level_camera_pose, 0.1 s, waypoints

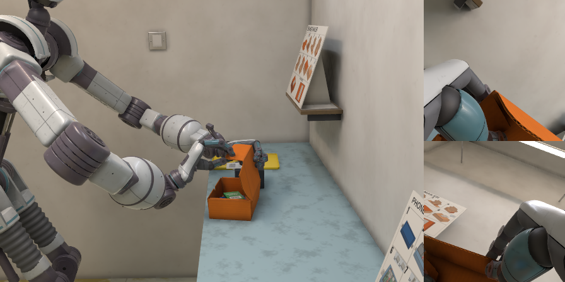R 40 427 1522, 97 10 23, 10 -99 3, 0, tips 22 48 152, 29 66 154, 5 65 153. L 128 479 1619, 14 21 -97, -98 16 -11, 14, tips 22 -32 153, 30 -64 153, 6 -68 154. Base. Camera 1388, -1 24 97, 100 3 0
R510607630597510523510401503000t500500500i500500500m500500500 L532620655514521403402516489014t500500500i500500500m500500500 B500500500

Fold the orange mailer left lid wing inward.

R510607630597511523511401502000t504519493i499487495m501487493 L532620655514521403402516489000t501486498i499513496m500511497
